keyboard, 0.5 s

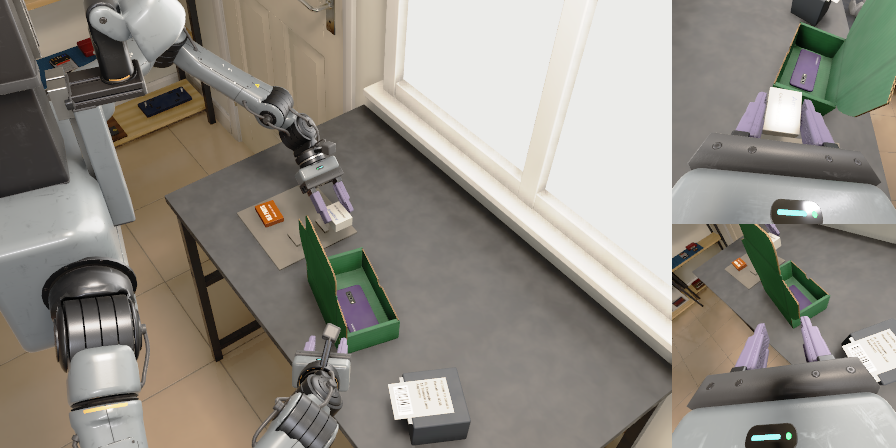R -30 1123 728, 8 53 84, 100 0 -9, 46. L -13 1206 1141, 43 57 -70, -85 0 -52, 48. Base. Camera 2111, -1 74 68, 100 1 0

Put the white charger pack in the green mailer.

L> d36 f5 s130 e7 x10
